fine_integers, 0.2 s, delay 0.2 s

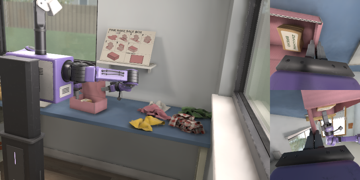R 547 -154 161, 10 95 -28, -99 10 -1, 8. L 500 57 71, 14 -2 -99, 16 99 1, 10. Base. Camera -1034 -937 629, 92 31 -25, 33 -94 7
54706,-15398,16104,-13320,14693,9900,771,50026,5676,7065,2466,29925,-90,1040,0,0,0

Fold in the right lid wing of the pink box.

54819,-15117,15902,-13370,14699,10066,764,50013,5536,6950,2590,29918,-98,2041,2,0,-4
